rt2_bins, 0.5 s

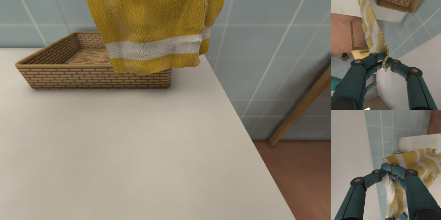R 479 -93 540, 82 -1 -57, -57 0 -82, 0, tips 0 -5 142, 12 -2 141, -12 9 145. L 473 117 538, 42 -64 -65, 91 30 29, 0, tips 0 7 142, 12 -6 145, -12 -8 145. Base. Head 0 42. Camera 192 0 246, 74 0 -67, 0 -100 0

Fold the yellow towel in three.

0 129 128 129 128 127 128 255 128 128 128 128 127 128 128 128 128 128 128 129 128 128 128 255 128 128 128 128 128 128 128 128 128 128 128 128 128 128
